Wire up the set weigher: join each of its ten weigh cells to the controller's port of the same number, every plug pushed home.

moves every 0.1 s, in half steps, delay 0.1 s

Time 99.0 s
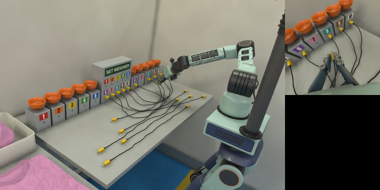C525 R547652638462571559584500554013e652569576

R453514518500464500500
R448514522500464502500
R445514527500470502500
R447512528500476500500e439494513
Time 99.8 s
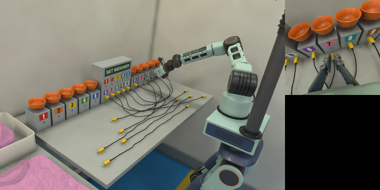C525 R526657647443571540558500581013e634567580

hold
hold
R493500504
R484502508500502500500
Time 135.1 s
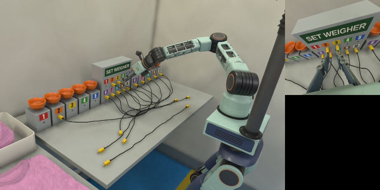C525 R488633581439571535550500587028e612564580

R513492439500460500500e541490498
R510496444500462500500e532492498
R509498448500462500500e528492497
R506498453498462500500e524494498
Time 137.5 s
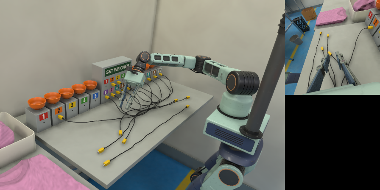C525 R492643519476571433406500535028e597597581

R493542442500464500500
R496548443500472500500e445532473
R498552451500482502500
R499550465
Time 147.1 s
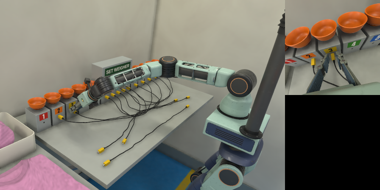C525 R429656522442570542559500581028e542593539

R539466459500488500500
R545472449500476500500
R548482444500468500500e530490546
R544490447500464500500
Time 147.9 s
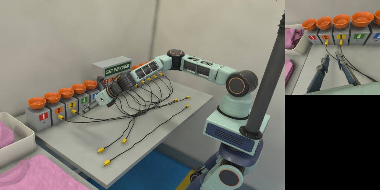C525 R446647503431570518525499597028e553587554

R533502459500462500500e529502534
R531502459500462500500e530498527
R529502461500464498500e527494524
R529504461500464498500
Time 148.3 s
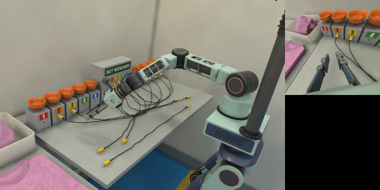C525 R453648494429570499498500600028e560586561

R529502460498462500500
R531506459500464500500
R531508459500464498500
R532508455500462498500
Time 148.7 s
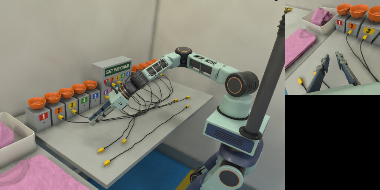C525 R459649486432570480471499596028e564585564

R532508455500462500500
R535512452500462500500
R538516449500464500500e498498499
R537524445498470499500e493510496
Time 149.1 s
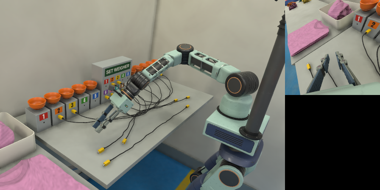C525 R467651476440571462445499584028e566581565

R537532449498478499500
R524536465500488500500
R513534480
R504522493
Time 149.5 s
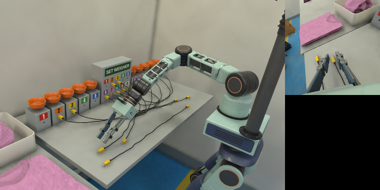C525 R474657465448570452432500573028e564584564

hold
hold
R500516502
R500532502500502500500
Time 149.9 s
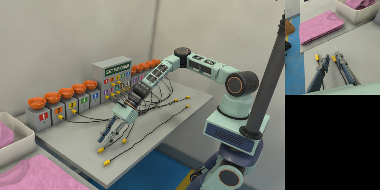C525 R474660464448570452432500573028e563586564

R500532500
R498524500
R498516500
R500512500
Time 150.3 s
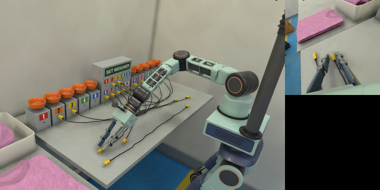C525 R474666465448570452433500574028e563591564

hold
hold
hold
R500500500500500500472
hold
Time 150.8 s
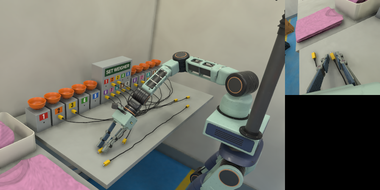C525 R474667465448570452433500574028e563592563

hold
hold
hold
hold
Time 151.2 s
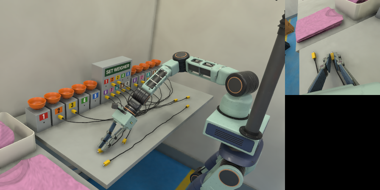C525 R474667465448570452433500574013e563592563

hold
hold
R500488506
R500472515
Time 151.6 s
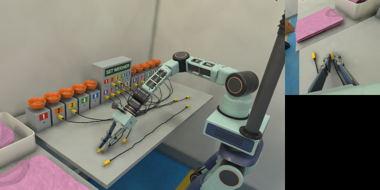C525 R474667465447570452433500574013e563592563

R499454527500504500500
R496444542500510500500
R495442559500522500500e535472524
R494448574500532500500e542486528
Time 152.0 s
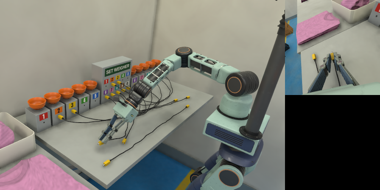C525 R474659470446570454435500576013e566584566

R494460580500536500500e542498526
R495476578500538500500
R494486574500538500500
R494492572500538500500
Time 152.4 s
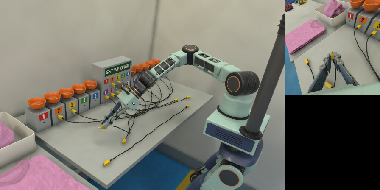C525 R473650487436571470457500590013e575583572

R493498570500538500500
R495500569502538500500
R494502566502538500500
R494504564500538500500
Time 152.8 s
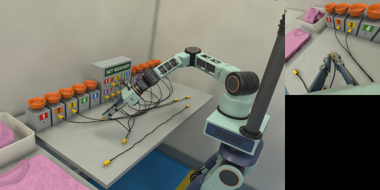C525 R472649503430571489484500599013e579586574

R492506566500538500500
R493506568502538500500e493516498
R491508568502538500500
R489510569500538500500
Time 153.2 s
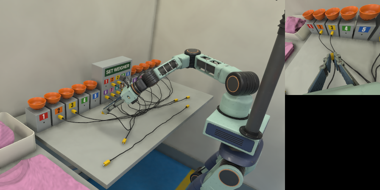C525 R470650517430571509512500599013e579589574

R488510573500538500500
R485510578502538500500
R479514586502538500500e483516490
R475516587500536500500
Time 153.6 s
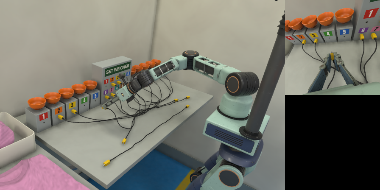C525 R467652533435571528540500592013e576591573

R470518578500526500500
R467518566500514500500
R470516545500506502500
R476514529
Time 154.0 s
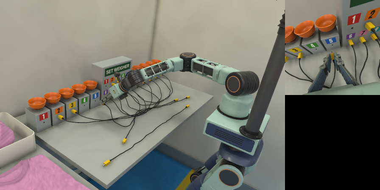C525 R461655550442571540557500582013e573593571

R487508514
hold
R500500500
Re500504500
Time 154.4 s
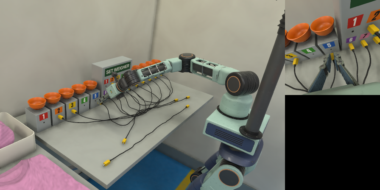C525 R458657554442570541558500581013e572594570

hold
hold
R493500504
R485500508500502502500
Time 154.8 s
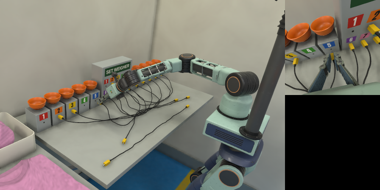C525 R458657554442570541558500581013e572595570

R480502511
R479500514
R476500519e492508494
R473500523502500501500
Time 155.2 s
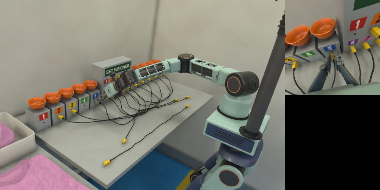C525 R454657556442570542559501581013e570595569

R474500521
hold
R488500511
R497500503503500505500
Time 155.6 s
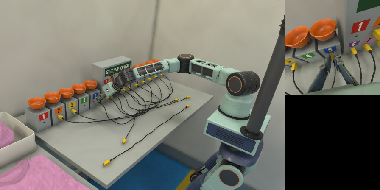C525 R453657557443571541559500581013e569595568

R498500500
R499500502500500502500
hold
hold
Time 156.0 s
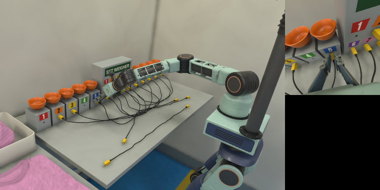C525 R453658557442570542559500581013e570595568

R497500503500500502515
hold
hold
hold
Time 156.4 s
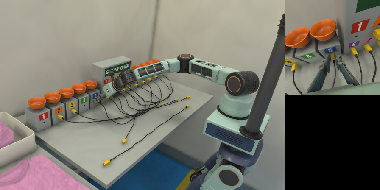C525 R453658557442570542559501581023e570595568

hold
hold
R510486498
R519470495
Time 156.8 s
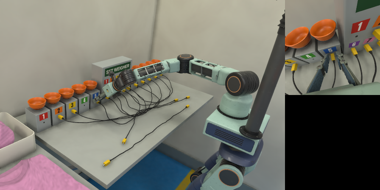C525 R453657557442570542559501581028e570595568

R537456499e527480518
R553452505500502498500
R569450513500508500500
R583452518500518500500
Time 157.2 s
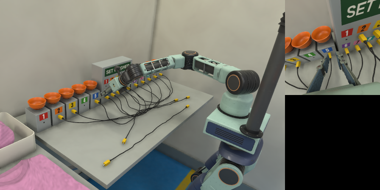C525 R462648557442570542560501580028e576590572

R593456526500528498500e545474522
R597464531500532498500e537482515
R593472532500536498500e530482511
R591476532500538498500e525482508
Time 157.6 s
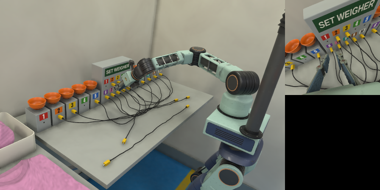C525 R482639563451570553574501567028e586585577

R587484533500540498500e520490507
R583486534500540498500e515470502
R579492533500538498500e512446497
R576494532501538498500e511436495
